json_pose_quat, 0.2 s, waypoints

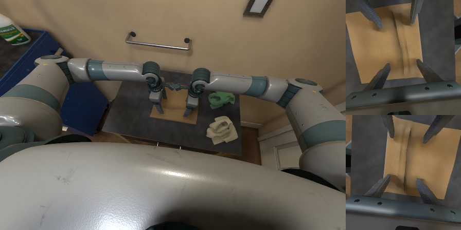R 468 -17 811, 1 12 -99, 100 -2 1, 88. L 469 122 811, 0 -12 -99, -100 2 0, 90. Base. Camera 115 10 1471, 41 6 -91, 15 -99 0
{"right": {"position": [0.468, -0.017, 0.811], "rotation": [0.041, -0.714, -0.697, -0.047], "gripper": 0.088}, "left": {"position": [0.469, 0.122, 0.811], "rotation": [0.043, 0.698, -0.713, 0.045], "gripper": 0.090}, "base": [0.000, 0.000, 0.000]}

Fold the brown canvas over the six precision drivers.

{"right": {"position": [0.430, -0.009, 0.811], "rotation": [0.069, -0.712, -0.695, -0.074]}, "left": {"position": [0.431, 0.115, 0.811], "rotation": [0.072, 0.697, -0.710, 0.072]}}
